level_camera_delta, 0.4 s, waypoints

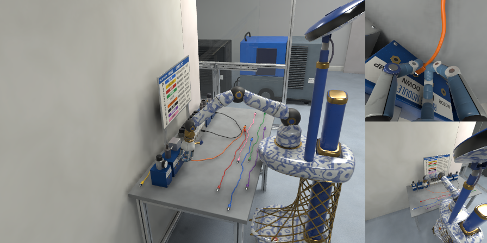R -50 1052 1555, -17 98 7, -15 4 -99, 4, tips 0 -15 145, 3 5 144, -3 8 142. Base. Camera 1928, -3 45 89, 100 7 0

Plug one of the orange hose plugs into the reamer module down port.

R502500499500500501526t500529481i468478467m523481475 B501500500
